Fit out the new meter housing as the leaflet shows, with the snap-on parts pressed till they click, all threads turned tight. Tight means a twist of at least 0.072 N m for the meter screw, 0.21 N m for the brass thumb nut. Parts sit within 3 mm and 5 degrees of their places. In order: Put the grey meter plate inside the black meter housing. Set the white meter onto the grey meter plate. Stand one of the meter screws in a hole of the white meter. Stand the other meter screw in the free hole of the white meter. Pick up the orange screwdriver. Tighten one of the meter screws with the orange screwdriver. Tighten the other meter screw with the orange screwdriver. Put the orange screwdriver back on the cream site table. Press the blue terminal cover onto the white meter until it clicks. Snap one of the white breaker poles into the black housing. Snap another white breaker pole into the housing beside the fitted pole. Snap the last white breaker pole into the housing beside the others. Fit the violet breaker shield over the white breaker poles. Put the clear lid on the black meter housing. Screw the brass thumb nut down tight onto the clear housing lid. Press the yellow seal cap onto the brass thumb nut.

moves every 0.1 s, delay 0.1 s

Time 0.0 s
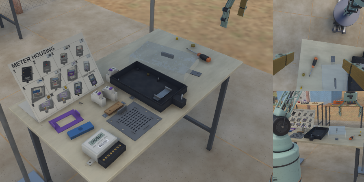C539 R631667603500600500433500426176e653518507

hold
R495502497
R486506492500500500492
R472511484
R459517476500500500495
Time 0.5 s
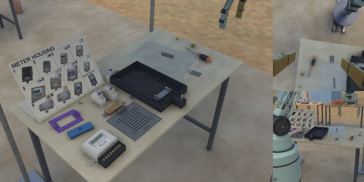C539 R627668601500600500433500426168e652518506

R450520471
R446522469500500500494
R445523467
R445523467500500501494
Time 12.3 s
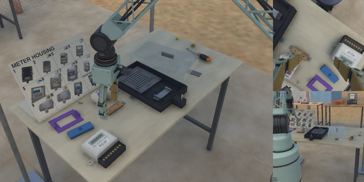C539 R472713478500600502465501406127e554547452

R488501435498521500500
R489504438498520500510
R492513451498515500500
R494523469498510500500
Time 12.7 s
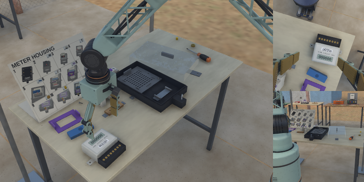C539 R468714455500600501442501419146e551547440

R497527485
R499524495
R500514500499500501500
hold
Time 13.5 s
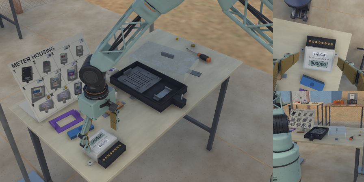C539 R467725449500600500437500422146e546553436

R498515500
R499515500
R499514499
R500512499
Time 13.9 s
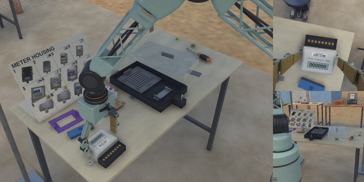C539 R466731449500600500437500422146e542558437

R500507500
hold
hold
R500500500500500500460
R500500500500500500460
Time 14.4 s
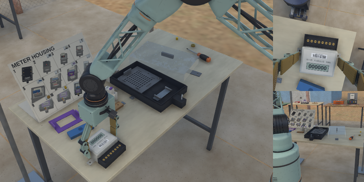C539 R466733449500600500437500422146e542559437

R500500500500500500460
hold
R500500500500500500460
R500500500500500500460
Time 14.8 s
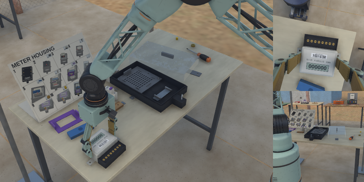C539 R466733449500600500437500422124e542559437

R500500500500500500490
R500500500500500500490
R500500500500500500490
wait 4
R500491500
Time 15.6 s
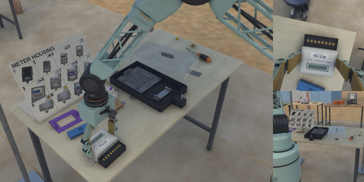C539 R466733449500600500437500422124e542559437

R500480500
R501465502
R502456506
R505456515
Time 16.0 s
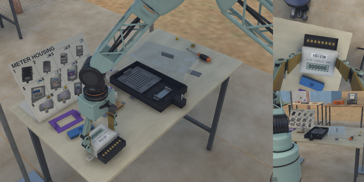C539 R466724450500600500437500422124e545554436

R507461524
R511471539
R515480551500501499500
R518490559
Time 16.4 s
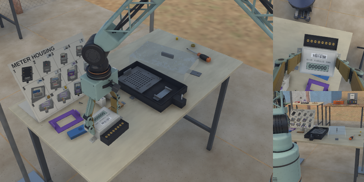C539 R471709465500600500437500423124e555544445

R519496561500501500500
R519498562501501500500
R519499562
R519499561501501499500
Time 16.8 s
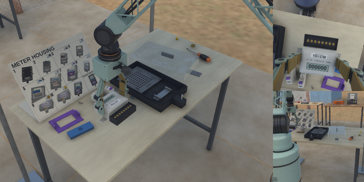C539 R479708491500600499436499423124e560543460

R519499561
R519498562501501500500
R519498562502501500500
R519499562502501500500
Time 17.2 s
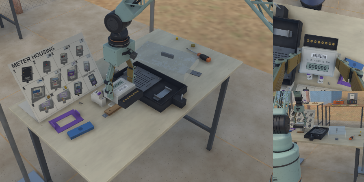C539 R487708517500600498435499424124e565546475

R519498562502501500500
R519498562
R519499561501501500500
R518499561
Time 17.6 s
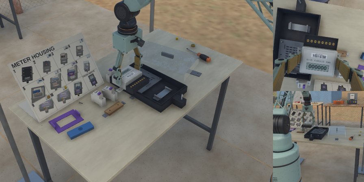C539 R495708543500600499434499425124e570550490

R518500560502501500500
R517505556502501500500
R515511548502501500500
R509521533502501500500
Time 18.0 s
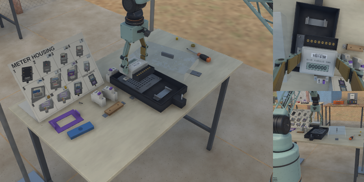C539 R503711567500600498433499426124e574557504

R505527518
R502527506
R500522501
R499511498
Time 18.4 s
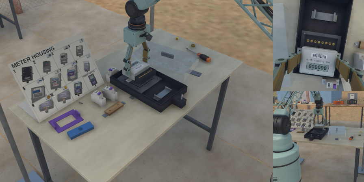C539 R504722572500600500433500426124e573564509

R499503498
hold
hold
R500503500
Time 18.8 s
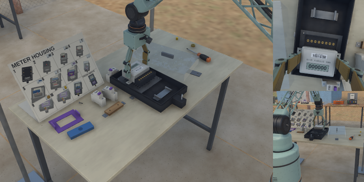C539 R504723571500600500433500426124e572565509

R500506500
R500508500
R500507500
R500507500
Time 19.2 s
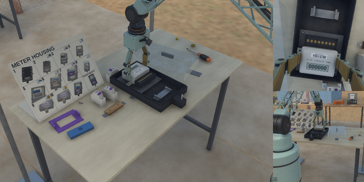C539 R504726572500600500433500426124e571567510

R500507499
R500503499
hold
hold
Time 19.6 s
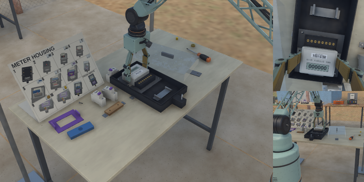C539 R504728571500600500433500426124e571568510

R500499500
R500501500500500500516
hold
hold
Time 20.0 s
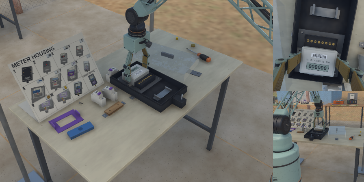C539 R504728571500600500433500426131e571568510

hold
hold
hold
R500490500
R500479500500499500495
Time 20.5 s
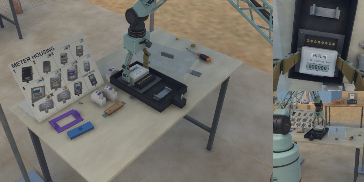C539 R504728572500600500433500426140e571567510

R498469498500496500500
R494469496500491500479
R487479492500482499500
R482493488500472499461
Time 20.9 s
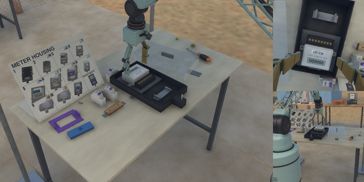C539 R502716570499600500440500420140e573562507

R479502486499467499500
R479501485499466500460
R478500485500466501460
R478501485500466500460
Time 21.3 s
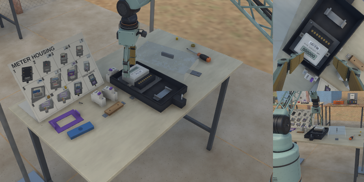C539 R492716564500600500490500400101e567564502

R478500486500466500466
R478500486500466501463
R479500486500466501500
R479501486500467501477
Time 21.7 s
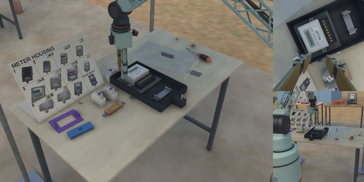C539 R485716558500600500534500406051e563566500

R480505486500469500500
R483510488500473500492
R488521492500481501500
R494531496500490501500
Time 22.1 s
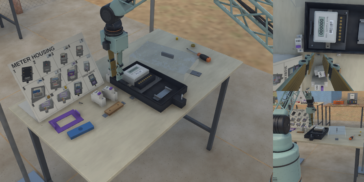C539 R476720553501600500572500430033e557571496

R498532499
R499526500
R500513500500500501500
hold
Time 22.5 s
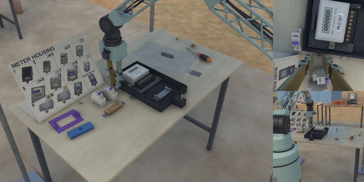C539 R475731552501600500574500433033e554578498

hold
hold
R501505500500500500495
R501509500
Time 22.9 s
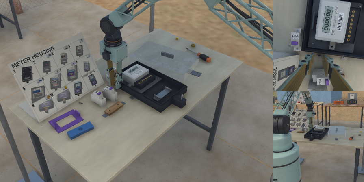C539 R475731552500600500574500433033e554577498

R500512500
R500510500
R500509500
R500508500
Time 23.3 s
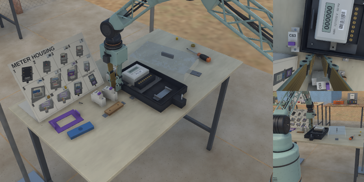C539 R476736552500600500574500433028e553580499

hold
hold
R500500500500500500490
R500501500500500500471
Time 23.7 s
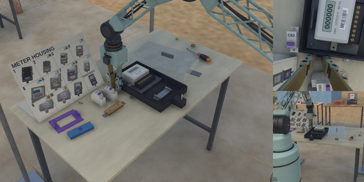C539 R476737552500600500574500433028e553581499

hold
hold
hold
hold
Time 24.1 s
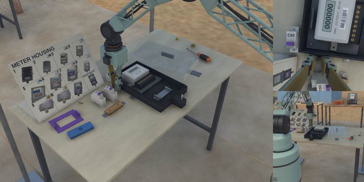C539 R476737552500600500574500433019e553581499

hold
hold
R500489500
R500478500
R501464500500501500500
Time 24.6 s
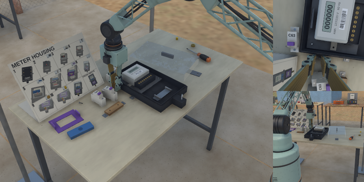C539 R476734552500600500574500433019e553580499

R503458500499502500500
R508454500499505499500
R514456501499509499500
R527467501499517499500
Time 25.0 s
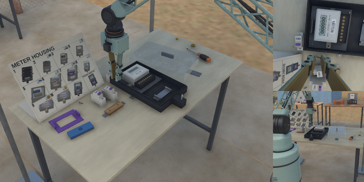C539 R478717553499600500570501429019e558569496

R539478501499524499500
R549492501499530499500
R554501501499533499500
R556508501499535499500
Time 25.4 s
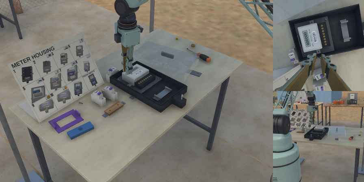C539 R495709553499600500539501408019e569555495

R556507501499535498500
R556507502499535498500
R555508502499534498500
R549511501499530498500
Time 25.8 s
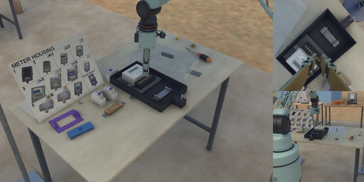C539 R518712553498600500489500401019e581545497

R540516501499525498500
R526525501500516498500
R513533501500508498500
R504537500500503498500
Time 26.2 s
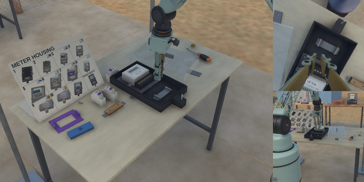C539 R533721554499600500458499409019e587543501

R500536500
R500529500
R500520500
R500509500
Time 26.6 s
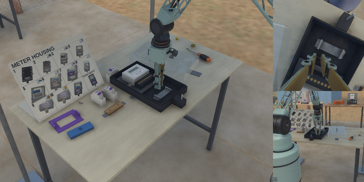C539 R534735554501600499457500410019e581554507

hold
hold
R500500500500500500510
hold
hold
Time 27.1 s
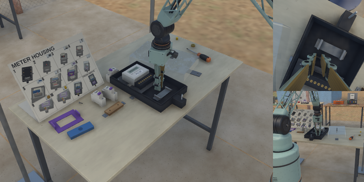C539 R534736554500600500457500410019e581554507

hold
hold
R500501500
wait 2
R500491500
R500481500500499500500
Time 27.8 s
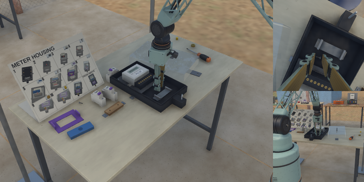C539 R534736554500600500457500410029e581553507

R500475499500494500500
R500478499500488500500
R499487499500479500500
R499494498500472500500
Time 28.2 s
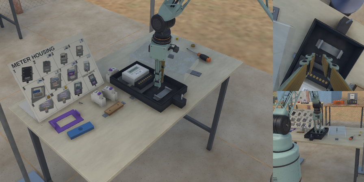C539 R534726553500600500469500405029e585547503

R499501498500468499500
R499501498500467499503
R499500498500466500500
R499500498500466500500
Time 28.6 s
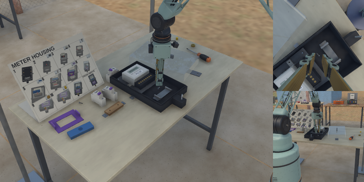C539 R533726553500600500509500400029e584547503

R500500498500467500500
R499500498499467500500
R500500498499467500500
R499500498500468500500
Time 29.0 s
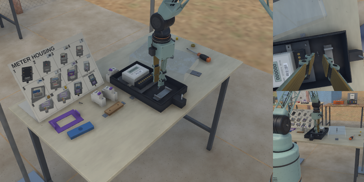C539 R533726552500600500561500420032e584547503

R499500498500472500500
R500501499500477500500
R500506500500486500500
R500510499500493500500
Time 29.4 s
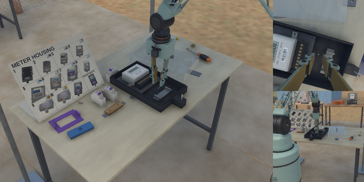C539 R533726551500600500586500449032e583547503

R500508500
R500503500
hold
hold
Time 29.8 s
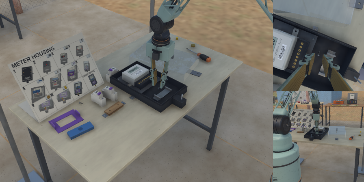C539 R533729551500600500588500452032e583549503

R500501500500500500485
R500503500
hold
hold
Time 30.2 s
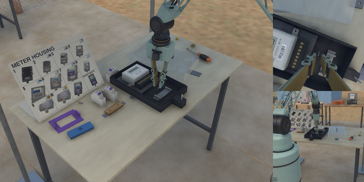C539 R533730551500600500588500452017e582549503

hold
hold
R500504500
R500507500
R500510500
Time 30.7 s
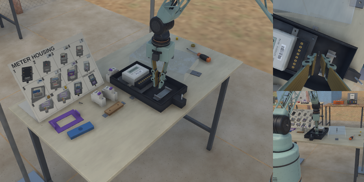C539 R533731551500600500588500452017e582550504

R501510500
R500510500
R500508500
R500505500
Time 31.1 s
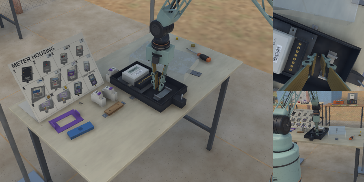C539 R533735551500600500588500452017e580553505

hold
R500500500
R500499500500500500491
hold
R500500500
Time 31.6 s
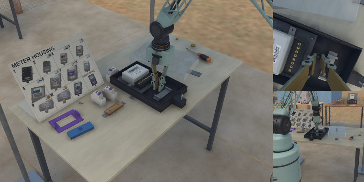C539 R533735551500600500588500452017e580553506

hold
hold
hold
hold
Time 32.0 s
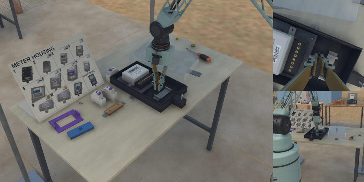C539 R533735551500600500588500452008e580553506

hold
R500491500500500500497
R501482501499501501500
R504478504495503504500
R508483509490505507500
